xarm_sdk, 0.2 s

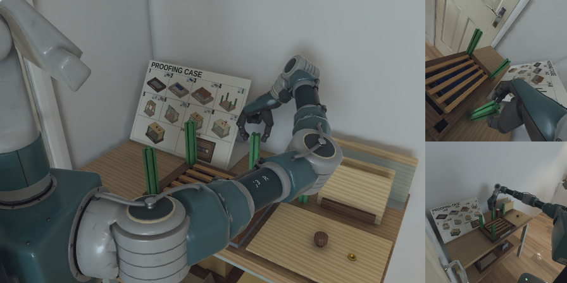R 646 -259 162, 1 1 -100, 17 98 1, 35, tips 15 22 125, 24 72 126, 7 72 126, -10 40 66, -21 39 59. Base. Camera -279 -318 662, 86 17 -49, 19 -98 -1
arm.set_servo_cartesian([646.3, -259.3, 162.2, 179.3, 0.3, 170.1])
arm.set_gripper_position(312)
arm.move_thumb(14.7, 21.7, 124.6)
arm.move_index(23.6, 71.8, 125.8)
arm.move_middle(6.7, 72.1, 125.9)
arm.move_ring(-9.9, 40.4, 66.0)
arm.move_little(-21.1, 39.2, 59.5)
base.move(0.0, 0.0, 0.0)

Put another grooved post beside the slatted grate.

arm.set_servo_cartesian([646.6, -259.5, 162.0, 179.3, 0.3, 170.1])
arm.set_gripper_position(211)
arm.move_thumb(14.8, 27.7, 124.6)
arm.move_index(23.6, 64.8, 125.8)
arm.move_middle(6.7, 66.1, 125.9)
arm.move_ring(-10.0, 40.1, 65.1)
arm.move_little(-21.7, 39.3, 59.1)
base.move(0.1, 0.1, 0.0)
